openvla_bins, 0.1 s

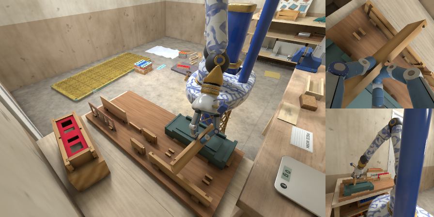R 117 99 508, -23 97 8, -93 -24 28, 7, tips 0 -16 146, -4 6 139, -11 2 145. Base. Camera 544, -1 -76 -65

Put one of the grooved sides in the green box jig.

129 126 130 128 117 119 48 128 128 128 128 128 128 128 128 128 128 128 128
